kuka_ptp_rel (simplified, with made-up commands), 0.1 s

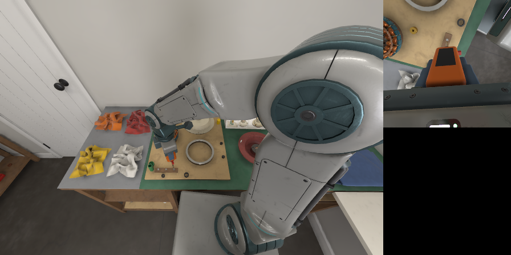R joints -17 7 37 127 -6 47 118, 284 281 200, 0 0 -100, -87 -49 0, 42. Torso joints 530. Base. Camera 0 159 717, 64 7 -77, 10 -99 0

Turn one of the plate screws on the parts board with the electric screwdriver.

GRIP(31.8)
